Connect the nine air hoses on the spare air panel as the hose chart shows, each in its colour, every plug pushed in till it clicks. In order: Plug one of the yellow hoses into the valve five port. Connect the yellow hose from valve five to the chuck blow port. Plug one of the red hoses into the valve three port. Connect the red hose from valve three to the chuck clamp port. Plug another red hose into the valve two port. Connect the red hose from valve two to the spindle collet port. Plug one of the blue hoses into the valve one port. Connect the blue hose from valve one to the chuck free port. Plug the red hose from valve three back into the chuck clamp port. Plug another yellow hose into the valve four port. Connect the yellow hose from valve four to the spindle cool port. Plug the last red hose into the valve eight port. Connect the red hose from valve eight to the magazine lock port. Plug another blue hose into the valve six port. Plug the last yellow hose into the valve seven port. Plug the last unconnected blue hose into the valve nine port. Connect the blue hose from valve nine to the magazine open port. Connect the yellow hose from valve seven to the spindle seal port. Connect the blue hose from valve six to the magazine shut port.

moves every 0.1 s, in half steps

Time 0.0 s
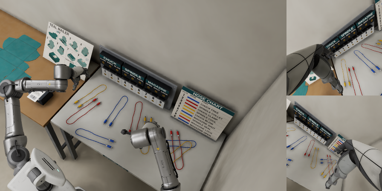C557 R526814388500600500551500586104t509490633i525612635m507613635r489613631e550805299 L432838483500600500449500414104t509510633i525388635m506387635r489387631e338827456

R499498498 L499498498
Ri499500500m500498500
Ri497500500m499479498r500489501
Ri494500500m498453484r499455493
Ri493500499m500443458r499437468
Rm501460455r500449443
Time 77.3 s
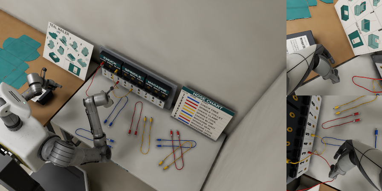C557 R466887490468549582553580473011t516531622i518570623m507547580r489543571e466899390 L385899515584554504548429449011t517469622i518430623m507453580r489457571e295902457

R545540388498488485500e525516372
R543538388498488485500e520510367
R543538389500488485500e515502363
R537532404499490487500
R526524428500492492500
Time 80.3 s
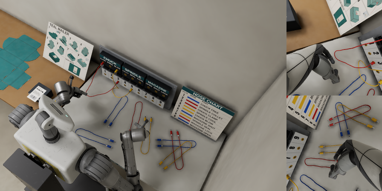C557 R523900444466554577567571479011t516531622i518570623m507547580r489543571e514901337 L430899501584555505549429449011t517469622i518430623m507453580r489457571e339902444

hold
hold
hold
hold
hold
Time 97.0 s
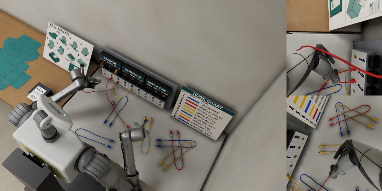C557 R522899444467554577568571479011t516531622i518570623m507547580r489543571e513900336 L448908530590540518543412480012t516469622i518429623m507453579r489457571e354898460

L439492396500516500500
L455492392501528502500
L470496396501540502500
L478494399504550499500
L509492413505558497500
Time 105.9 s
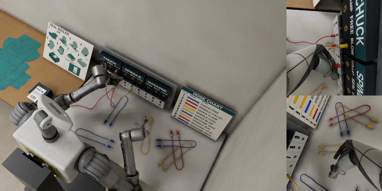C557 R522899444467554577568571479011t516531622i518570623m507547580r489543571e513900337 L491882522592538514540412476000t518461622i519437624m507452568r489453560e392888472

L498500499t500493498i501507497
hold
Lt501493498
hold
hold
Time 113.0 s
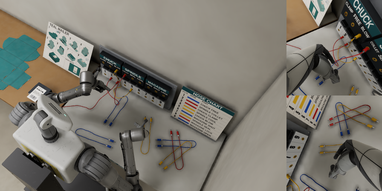C557 R522899444467554577568571479011t516531622i518570623m507547580r489543571e514900337 L470881498579560486542431440012t516469622i518429624m506453580r489456572e375888475

L495520434531546515500e468492512
L495520434532546511500e466494509
L493522434533546509500e465494507
L493522434533544507500e463494506
L493522434534544503500e462496504
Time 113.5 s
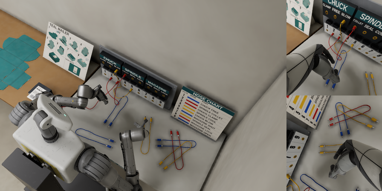C557 R522899444467554577568571479011t516531622i518570623m507547580r489543571e514900337 L468887480565573478517458411012t516469622i518429624m506453580r489456572e366887477

L494522432535544499500e460498501
L492524429534546497500
L492524431533544494500
L493524434533544493500
L493522436532542490500
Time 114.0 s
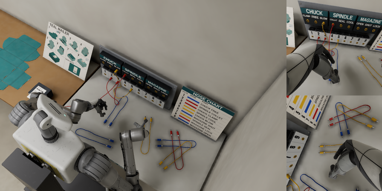C557 R522899444467554577568571479011t516531622i518570623m507547580r489543571e514901337 L467894463558578478477489403012t516469622i518429624m506453580r489456572e356887476

L494520446525534490500e457498492
L494514461517524490500
L497508481508514494500
hold
hold
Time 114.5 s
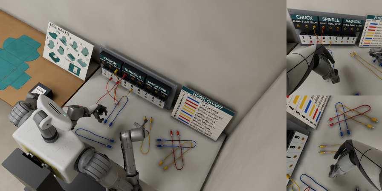C557 R522899444467554577568571479011t516531622i518570623m507547580r489543571e513900337 L466897456558578477463501407012t516469622i518429624m506453580r489456572e349887474

L498498499
B499499500
B492495500
B480488500
B467480501
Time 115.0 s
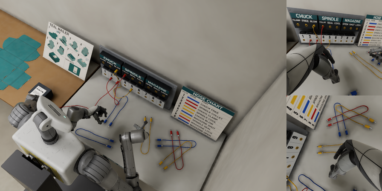C557 R522900439467555577568571479011t516531622i518570623m507547580r489543571e513900332 L466897451559578477463500407012t516469622i518429624m506453580r489456572e349887470

B457474501
B453471501
B456473500
B465478500
B477486500
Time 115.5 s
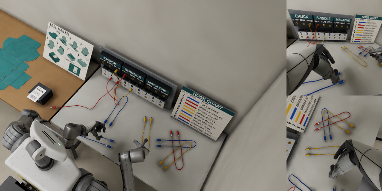C557 R522899412466554577568571480011t516531622i518570623m507547580r489543571e514900307 L466896424558578478463501407012t516469622i518429624m506453580r489456572e349887445

hold
hold
hold
hold
hold
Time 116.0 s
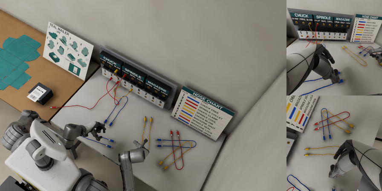C557 R522899413466555577568571479011t516531622i518570623m507547580r489543571e514900305 L466897424559578477463501407012t516469622i518429624m506453580r489456572e349887442

hold
hold
hold
hold
hold
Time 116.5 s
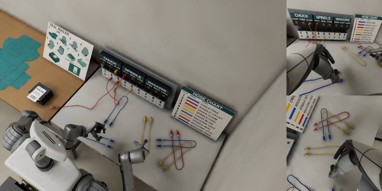C557 R522899412466554577568571479011t516531622i518570623m507547580r489543571e513900304 L466897424559578477463501407012t516469622i518429624m506453580r489456572e349887442

L499516496
L499536496
L497554495499500498500
L497566495e474514472
L497572495e476514473
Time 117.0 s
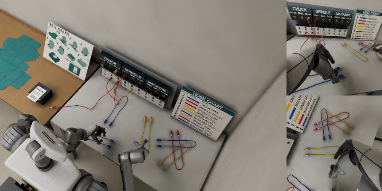C557 R522899412466554577568571480011t516531622i518570623m507547580r489543571e513900304 L466909423559577477463501407012t516469622i518429624m506453580r489456572e345890437

L497570495499498498500e481514472
L497558495
L497542495
L499522498
L499508498
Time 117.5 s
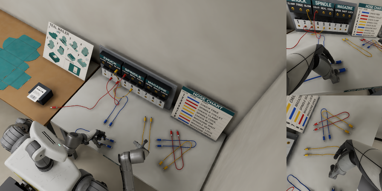C557 R522899412466554577568571479011t516531622i518570623m507547580r489543571e514900305 L466921422560577477464500407012t516469622i518429624m506453580r489456572e341893431

hold
hold
L513510491
L528524483500498500500
L535534479e536522481
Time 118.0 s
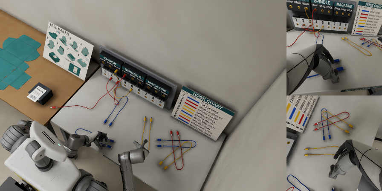C557 R522899412466554577568571479011t516531622i518570623m507547580r489543571e514900305 L469924420560577477464500407012t516469622i518429624m506453580r489456572e344895429

L532538482
L522534487
L513526491
L505514495
hold
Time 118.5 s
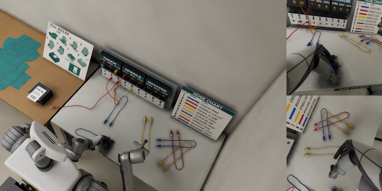C557 R522899412466554577568571480011t516531622i518570623m507547580r489543571e513900304 L474931418560577477464500407011t517469622i518429624m506453580r489456571e349899425

hold
hold
hold
Lt500497500i500504500
Lt501496500i501505500
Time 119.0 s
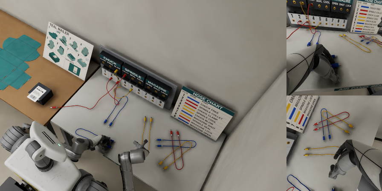C557 R522899412466554577568571480011t516531622i518570623m507547580r489543571e513900304 L474931418560577477465500407009t517467622i518431624m506453580r489456571e349899425

Lt501496500i501505500
Lt501496500i501505500
Lt501496500i500505500
Lt501496501i500505500
Lt500499500i500501499
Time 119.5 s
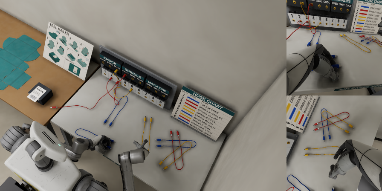C557 R522899412466554577568571480011t516531622i518570623m507547580r489543571e513900304 L474931418560577477465500407002t517463623i519436624m506453580r489456571e349899425

Lt500494498i501507497m500500499r500500498
Lt501488496i502513494m500500496r500500497
Lt502485494i503516492r500500497
Lt502485495m500500497r500500497
Lt501488496i502512494m500500497r500500497
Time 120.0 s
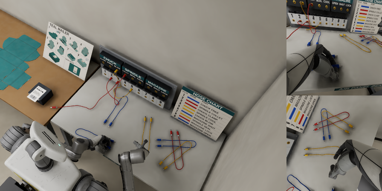C557 R522899412466554577568571480011t516531622i518570623m507547580r489543571e513900304 L474931418560577477465500407000t518462622i521438623m506453576r490456567e349899425

Lt501489496i501511495m501500497r500500497
Lt501488496i501512494m501500497r500500497
Lt501489496i501511495m500500497r500499497
Lt501488496i501512494m500500497r500499497
L496486505500498500500t501489496i501511495m500500497r500499497
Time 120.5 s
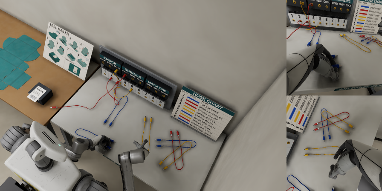C557 R522899412466554577568571480011t516531622i518570623m507547580r489543571e513900304 L474931418560577477465500406000t518462622i519438624m507453571r489455562e349899425

L496464515498494501500t501491497i501510496m500499497e505492518
L493442531496490501500t500492497i501508496r499499498e508484531
L493428548493486502500t500493498m500499499e512480539
L492424566489482503500t501491497i502509495r500499499e514476541
L492430583486476505500t501489496i502510495e515474544
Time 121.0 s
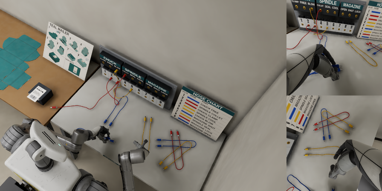C557 R522899412466554577568571480011t516531622i518570623m507547580r489543571e514900305 L472915431561576479476492403001t518462622i519438623m507452568r489454560e351895432

L489442599484472504500t501488495i502512494e515472544
L489456609484468504500t501486495i502513494e514472541
L489460615482468503500t501485495i503514493e514470539
L490462620482466503500t501485495e517470538
L488464619483466502500t501485494e517472536
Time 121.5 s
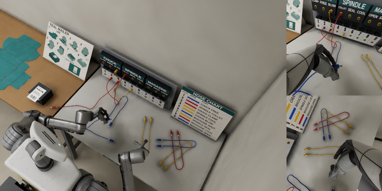C557 R522899412466554577568571479011t516531622i518570623m507547580r489543571e513900304 L470904461564575485505476403000t518462622i520438624m507452568r489454560e354887443

L486466619484464500500t501486494e518474534
L482472617482464499500t501486494e517474530
L478476618480462497500t501486494e515476527
L471484619479460494500t501486494e513480522
L463492618477458492500t501486494e512484518
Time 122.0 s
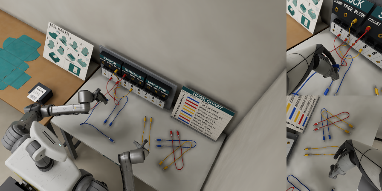C557 R522899412466554577568571479011t516531622i518570623m507547580r489543571e513900304 L465899492571570493534457416000t518462622i520438624m507452568r489454560e357881450

L458502615476456489500t501486494e509488511
L449512610477454487500t501486494e507494506
L442522604475452485500t501486494e504500501
L437532601476452483500t501486494e503504497
L442538598480454482500t501486494e509504498
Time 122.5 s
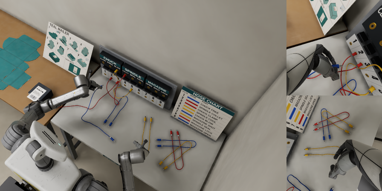C557 R522899412466554577568571479011t516531622i518570623m507547580r489543571e513900304 L452904522580560509555434448000t518462622i520438624m507452568r489454560e358879451

L453540595484460483500t501486494
L476538587487470486500t501486495
L503534578494480492500t501486495
L522528564499490498500t501486494
L526524549t501486494
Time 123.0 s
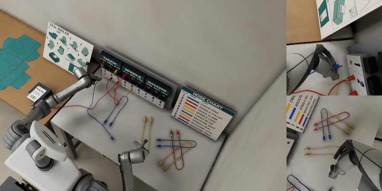C557 R522899412467554577568571479011t516531622i518570623m507547580r489543571e513900304 L450913543582554519557425466000t518462622i520438624m507452568r489454560e367877454

L520516533t501486494
Lt501486494
Lt501486494
Lt501488496i501512494
Lt500493497i500508496m500499499
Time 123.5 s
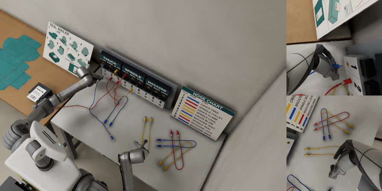C557 R522899412466554577568571480011t516531622i518570623m507547580r489543571e513900304 L452914546582554520557426465001t518462622i520438624m507452568r489454560e372875456

Lt500494498i500507497
Lt500494498
L501498498t501493498
L501498496t500493498
hold
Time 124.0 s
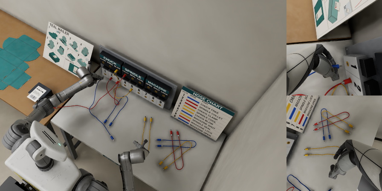C557 R522899412466554577568571479011t516531622i518570623m507547580r489543571e513900304 L452914546582554520557426465002t517463622i519438624m507451567r489454560e372875456

L501498498
hold
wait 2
L499498498t500493498
Lt500493498
Lt500492497i501508496m500501501r500500501
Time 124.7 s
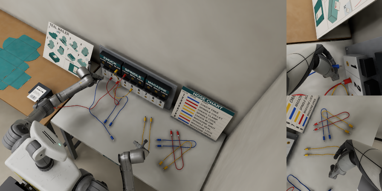C557 R522899412466554577568571479011t516531622i518570623m507547580r489543571e513900304 L452914546582554520557426465002t517463623i519438624m507451567r489454560e372875456

L501498502498496501500t501487495i502512494
L506496508493490504500t501485494i503514492
L509494513490488506500t501485494
L509494513492488506500t501484494i502516492
L506496510t501485494i500514493
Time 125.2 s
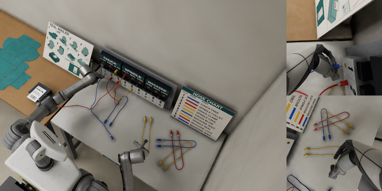C557 R522899412466554577568571479011t516531622i518570623m507547580r489543571e513900304 L454914549578558522562426474000t518462622i523439623m507452568r489454561e379871458

L504496507498498501500t501485494r500500499
L504496507t501485494i498513493
L506498510t501485494
L506498508t501485494
L504496507t501485494
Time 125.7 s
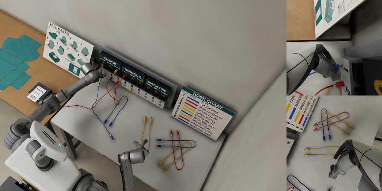C557 R522899412466554577568571479011t516531622i518570623m507547580r489543571e513900304 L456914551578559522563426475001t518462622i519439623m507452568r489454560e383868459

Lt501483493i503515492
Lt502480492i504518490
L499500502t502477490i504520488
Lt502474488i505523485
Lt503472486i506525483
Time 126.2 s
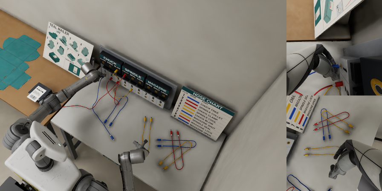C557 R522899412466554577568571480011t516531622i518570623m507547580r489543571e513900304 L456914552578559522563426475000t518462622i519439623m507452568r489454560e383868460

Lt504469484i506527481
Lt503469484
Lt503469484i506526482
L499498504t503469484
L500498508t503469484
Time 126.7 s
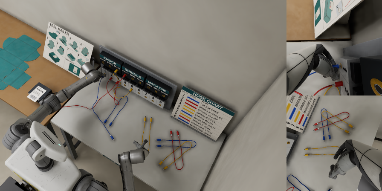C557 R522899412466554577568571480011t516531622i518570623m507547580r489543571e513900304 L456914552578559522563426475000t518462622i519440623m507452568r489454560e384868460

L503498511t503469484
L503498511t503469484
L505498514t503468484
L506500516t503469484
L508500517t503468484
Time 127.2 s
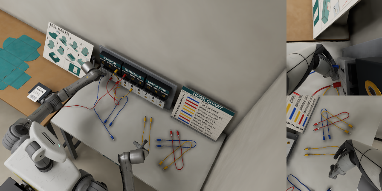C557 R522899412466554577568571480011t516531622i518570623m507547580r489543571e514900304 L457914554578559522563426475000t518462622i519440623m507452568r489454560e386865461

L508500515t504469484
L506498514t504469485i506526482
L508498517t504469485
Lt504469485
Lt504469485
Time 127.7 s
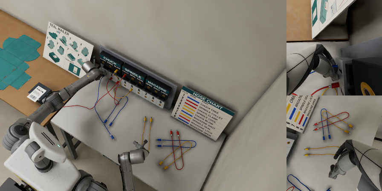C557 R522899412466554577568571480011t516531622i518570623m507547580r489543571e514900305 L457914555578559522563426475000t518463622i519440623m507452568r489454560e389864461

Lt504469485
Lt504469485
Lt503474488i505522486
L504498507t501490497i502509496
L501498502t500501500i500500501
Li500499500
Lt500501500
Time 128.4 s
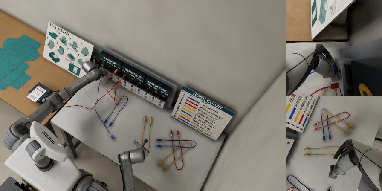C557 R522899413466554577568571479011t516531622i518570623m507547580r489543571e514900305 L457914556578559523563426475002t517464622i519440623m507452568r489454560e388864461

L501498498i500499500
Lt499503501i499497500
Lt499507500i499491500m500501503r500501503
L501498498t499508501i499491501m500501506r500502506
L489486489t499507501i499495501m500500506r500502508e481502503
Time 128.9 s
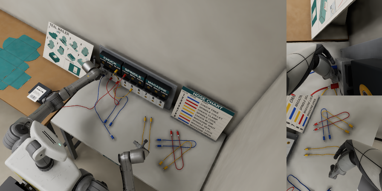C557 R522899412466554577568571479011t516531622i518570623m507547580r489543571e513900304 L457914556578559523563426475010t517469621i518431623m507453571r489455563e388864461

L473472478t499505501m500500507r500502507
L453464460t500500501m500500506r500501505
L441464444t501497500
L433468426500502500500t501496500
L434474409503506503500m500500501r500500501e402544465
